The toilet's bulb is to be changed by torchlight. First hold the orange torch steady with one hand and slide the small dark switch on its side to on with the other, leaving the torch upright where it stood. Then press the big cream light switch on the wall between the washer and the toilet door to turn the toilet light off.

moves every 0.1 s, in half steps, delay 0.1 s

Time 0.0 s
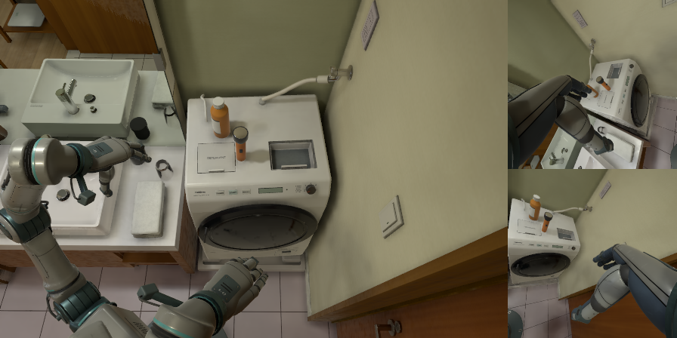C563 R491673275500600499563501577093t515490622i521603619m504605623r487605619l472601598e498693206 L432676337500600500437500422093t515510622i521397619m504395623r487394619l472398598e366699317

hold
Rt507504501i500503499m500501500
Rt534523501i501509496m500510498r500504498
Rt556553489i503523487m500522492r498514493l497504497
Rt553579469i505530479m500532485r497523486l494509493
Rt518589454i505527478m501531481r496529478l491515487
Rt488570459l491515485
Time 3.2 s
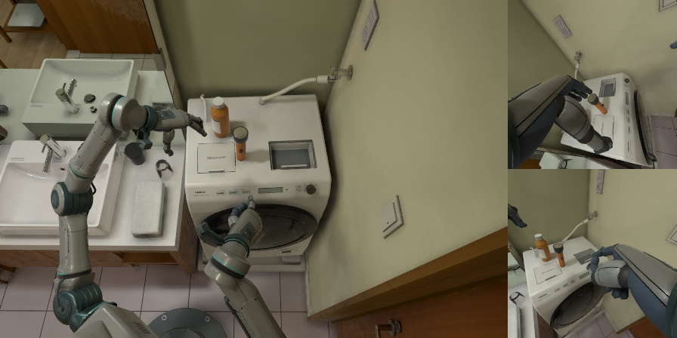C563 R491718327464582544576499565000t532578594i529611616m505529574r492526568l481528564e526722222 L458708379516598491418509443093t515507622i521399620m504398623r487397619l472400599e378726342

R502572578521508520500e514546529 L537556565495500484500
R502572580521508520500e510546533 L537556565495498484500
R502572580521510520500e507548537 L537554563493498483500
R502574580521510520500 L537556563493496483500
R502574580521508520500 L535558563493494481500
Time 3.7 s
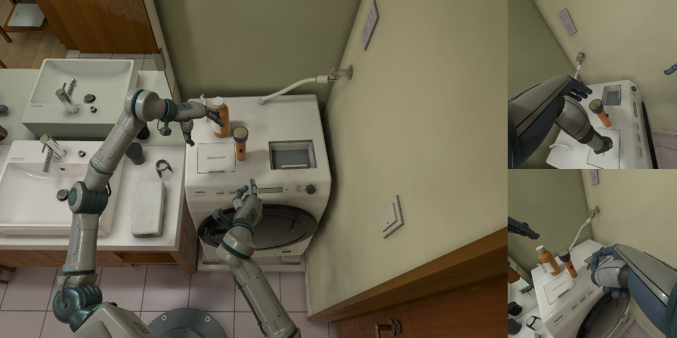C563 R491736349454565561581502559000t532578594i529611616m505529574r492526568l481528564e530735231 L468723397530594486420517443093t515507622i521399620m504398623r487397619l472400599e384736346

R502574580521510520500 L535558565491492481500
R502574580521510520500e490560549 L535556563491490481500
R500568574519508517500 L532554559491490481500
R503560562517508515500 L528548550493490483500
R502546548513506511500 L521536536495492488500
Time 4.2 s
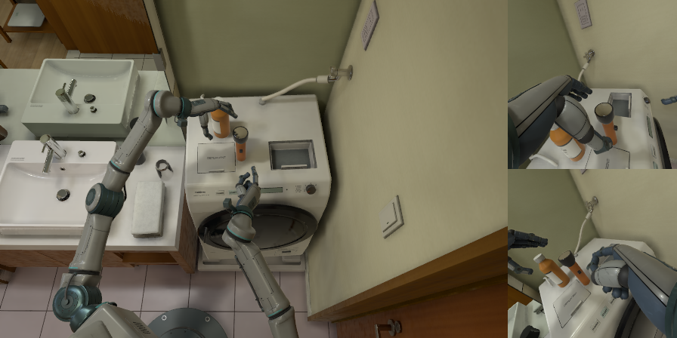C563 R491755371449543574584507554000t532578594i529611616m505529574r492526568l481528564e528749243 L479738414547586481428525436093t515507622i521399620m504398623r487397619l472400599e393744347

R501532534509506509500 L514522525497494490500
R501516518506504504500 L507512515498496494500
R502506506
L500500500
hold
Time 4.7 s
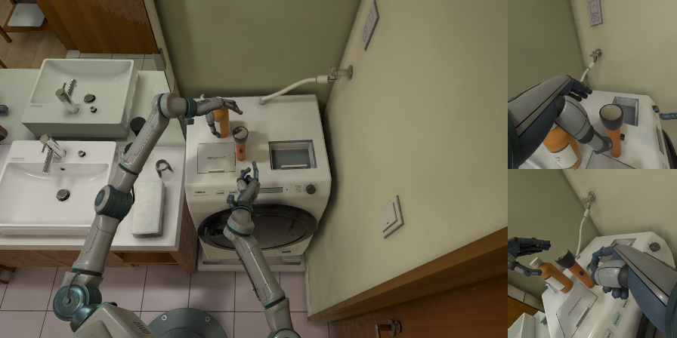C563 R491762379449534579586508551000t532578594i529611616m505529574r492526568l481528564e525756249 L482744420554582481433528431093t515507622i521399620m504398623r487397619l472400599e398746346

Lt500499500i500498499m500501500r500501500l500499499
R495512510 L508508499t500489500i500508502m500511500r500511500l500506503e494500500
R490532521 L523524494
R485550533 L531536490t500495500m500505500r500504500
R483562545 L535540491t500499500i500505501r500503500l500504502
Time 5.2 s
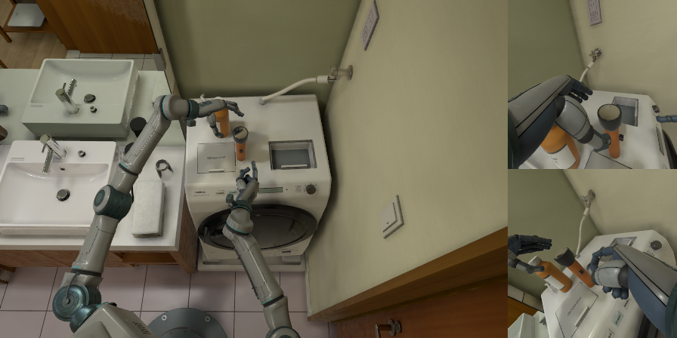C563 R490766381449534579586508551000t532578594i529611616m505529574r492526568l481528564e524757251 L485746419554582481433528431079t515499622i521404621m504406623r488406620l472404601e397747347

R482562549 L531538492t500499500m500501500l500503501
R485552545 L525532492t500498500l500502501
R487536535 L521524492
R492524523 L515516493
R497514514 L508508497
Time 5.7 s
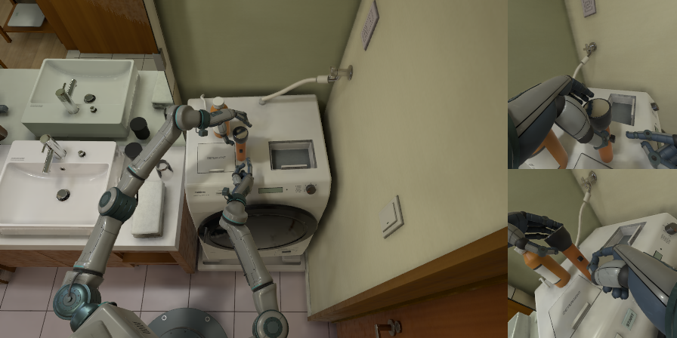C563 R485780393449534579585508551000t532578594i529611616m505529574r492526568l481528564e516764260 L492756417554582481433528431073t515497622i521409622m504408623r488408620l472408603e399753347

hold
hold
Li500502501m500501500l500501500
Lt500489500i500518501m500512500r500511500l500510503
Li500517501
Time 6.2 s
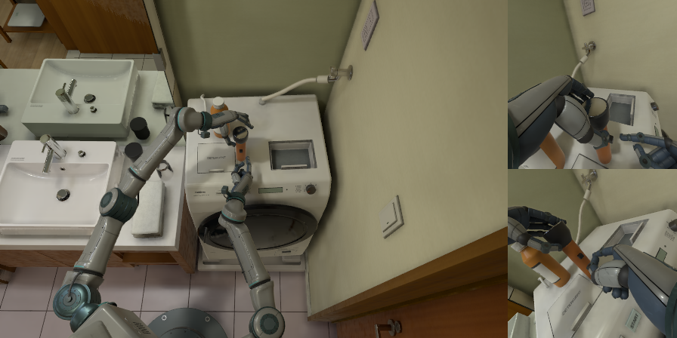C563 R485781395450534579586508551000t532578594i529611616m505529574r492526568l481528564e514765262 L493757417554582481433528432072t515496622i521410623m504409623r488409620l472409604e399753347

Lt500489500i500512500m500512500r500511500l500506502
Lt500502500i500494500m500501500l500504501
Lt501487499i499501500m500501499r500502500
Lt502474496i499511500m500503499
Lt503467492i499520498m500507498
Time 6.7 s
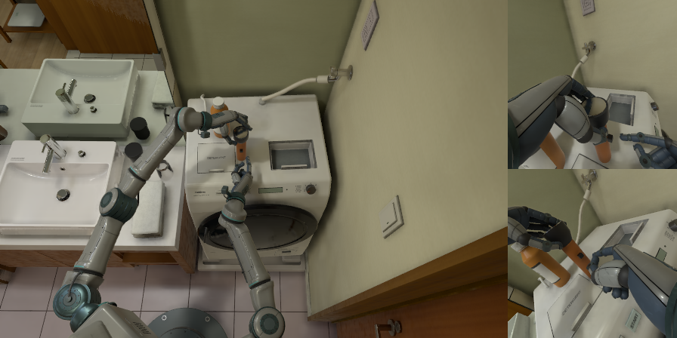C563 R485781395450534579586508551000t532578594i529611616m505529574r492526568l481528564e514765262 L493757417554582481433528431057t515490622i521417623m504420623r488421620l472419606e399753347

Li500521498
Lt503467490i499527496m500510498r500505500l500505501
L500500498m500510498
Lt503466490
Lt503464489i500522497
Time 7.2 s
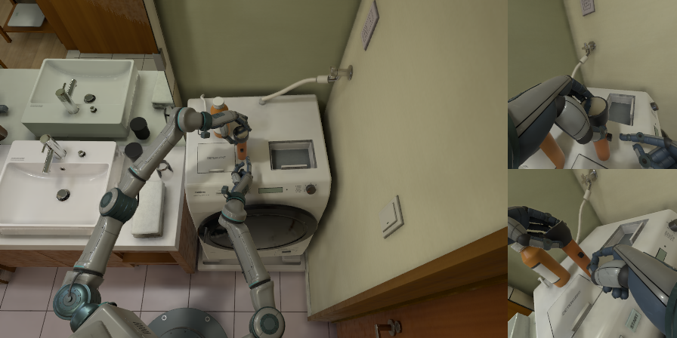C563 R485781395450534579586508551000t532578594i529611616m505529574r492526568l481528564e514765262 L493757416554582481433528432050t515487623i520421623m504425622r488425620l472423607e399753347

hold
hold
L500502502
hold
hold
R498500504
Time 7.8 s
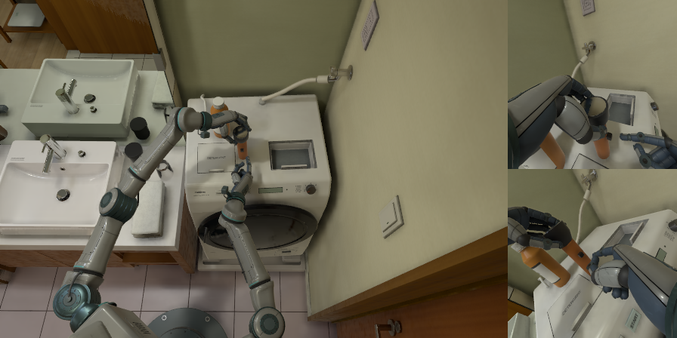C563 R485781395450534579586508551000t532578594i529611616m505529574r492526568l481528564e514765262 L493757417554582481433528431050t515487623i522421623m504424622r488426620l472424608e399753347

R487502517 L502504500
R474502528 L500506500
R474502528 L500510502
R484500523 L500516504
R495496514 L502520502
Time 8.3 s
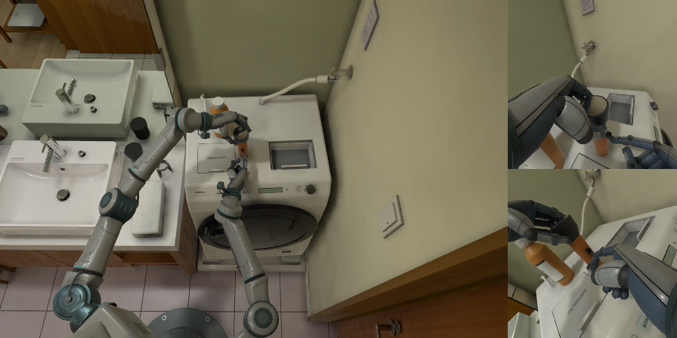C563 R481782399450534579586508551000t532578594i529611616m505529574r492526568l481528564e509765266 L493757416554582481433528432049t515486623i522421623m504424622r488426620l472424608e399754347

R500492506 L502524502
R502488506500500502500i501500500 L504522504
R500488504i501499500 Lt500469490i499522497m501505499
R500484502i502499500
R500482500i503500499
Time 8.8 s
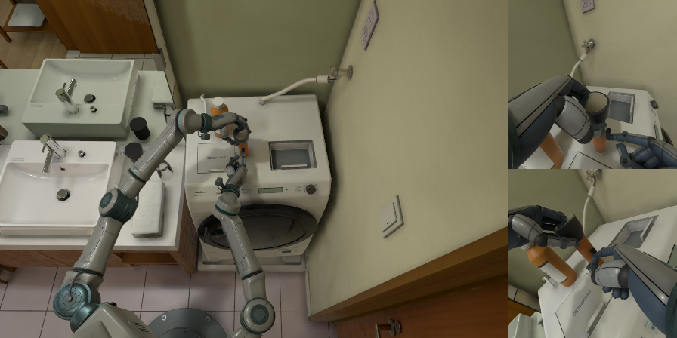C563 R480780401450534579586509551000t532578594i526611616m505529574r492526568l481528564e507763268 L493759416554582481433528431044t518483622i521422623m504427621r488426620l472424608e398755347

R500484500500500498500i504500500 Lt498470490
R500488500
Ri505499500
Ri505499500
R502498502i506499500
